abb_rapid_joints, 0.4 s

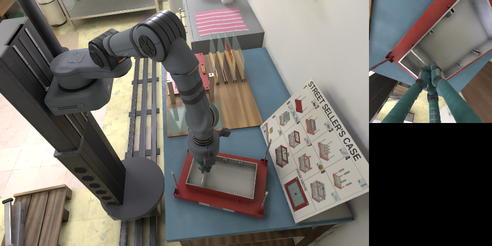R joints 9 36 56 106 -6 20 62, 472 -278 79, -1 0 -100, 94 -35 0, 7. Torso joints 880. Base. Camera 444 -698 875, -3 63 -77, 99 -8 -10
MoveAbsJ [8.8,35.7,56.4,106.2,-6.3,20.2,62.3], vmax, fine, tool0;
g_MoveTo 7.0;
Set_torso [880.0];
Set_base [0.0,0.0,0.0];

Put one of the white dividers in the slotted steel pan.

MoveAbsJ [8.7,35.8,56.4,106.4,-6.2,20.0,62.4], vmax, fine, tool0;
g_MoveTo 26.2;
